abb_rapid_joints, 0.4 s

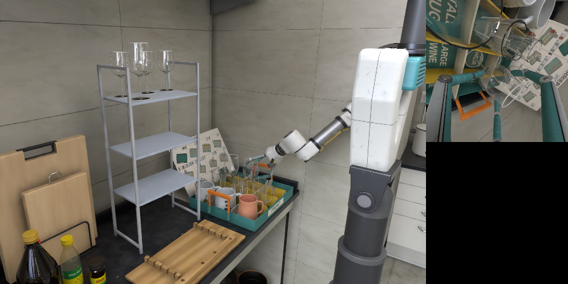R joints 46 67 -97 98 -10 -37 106, 605 -402 145, 72 -8 -69, 68 -8 73, 72, tips 0 -40 199, 36 22 199, -39 23 199. Torso joints 548. Base. Camera -143 823 746, 60 -74 -31, -77 -63 1
MoveAbsJ [46.1,67.0,-96.5,98.5,-10.3,-36.9,106.0], vmax, fine, tool0;
g_MoveTo 72.1;
Set_thumb [0.0,-39.9,199.4];
Set_index [36.0,22.0,199.4];
Set_middle [-39.0,23.1,199.2];
Set_torso [548.2];
Set_base [0.0,0.0,0.0];

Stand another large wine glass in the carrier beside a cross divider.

MoveAbsJ [45.7,66.8,-96.3,98.0,-10.8,-36.7,106.3], vmax, fine, tool0;
g_MoveTo 74.7;
Set_thumb [0.0,-41.0,199.4];
Set_index [37.4,23.0,199.5];
Set_middle [-40.4,24.2,199.2];
Set_base [-0.1,0.0,0.0];
